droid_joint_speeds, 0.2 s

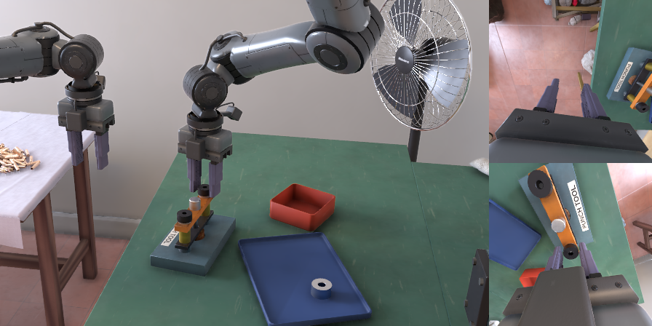R joints 32 17 -74 77 -65 -50 -41, 341 -52 105, 0 0 -100, 17 98 0, 34. L joints -15 6 -6 104 -68 -85 -104, 284 168 153, 0 0 -100, 0 -100 0, 44. Torso joints 699. Base. Camera -756 -457 702, 87 26 -42, 30 -95 3

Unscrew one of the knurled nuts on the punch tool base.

[-0.41, -0.08, 0.65, -0.03, -0.04, -0.41, 1.62, 0.64, 0.00, -0.01, 0.01, 0.00, -0.01, -0.01, 0.00, 0.53, -0.002, 0.000, 0.000, 0.00]
